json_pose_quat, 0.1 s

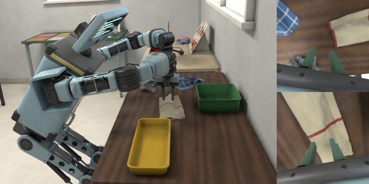R 573 -14 70, 0 0 -100, 99 -13 0, 36. L 564 200 130, 0 1 -100, -39 -92 -1, 36. Base. Camera 619 -1430 645, -13 93 -35, 99 12 -6
{"right": {"position": [0.573, -0.014, 0.070], "rotation": [0.001, -0.751, -0.661, -0.001], "gripper": 0.036}, "left": {"position": [0.564, 0.200, 0.130], "rotation": [0.005, -0.980, 0.198, 0.001], "gripper": 0.036}, "base": [0.000, 0.000, 0.000]}

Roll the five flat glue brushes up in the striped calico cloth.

{"right": {"position": [0.579, -0.025, 0.073], "rotation": [0.003, -0.777, -0.629, 0.000]}, "left": {"position": [0.581, 0.174, 0.118], "rotation": [0.005, -0.990, 0.142, 0.000]}}
